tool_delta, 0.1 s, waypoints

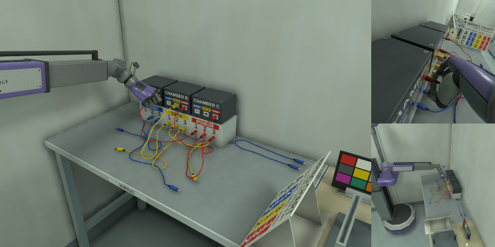R -150 541 1248, 27 90 35, 79 0 -61, 0, tips 16 37 103, 19 59 104, 7 32 71, -8 29 65, -17 31 57. Base. Camera 1423, -1 46 89, 100 2 0

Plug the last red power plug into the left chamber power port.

R500499500500498500500t501495500i499506500m500502511r499502509l500501511 B500500500
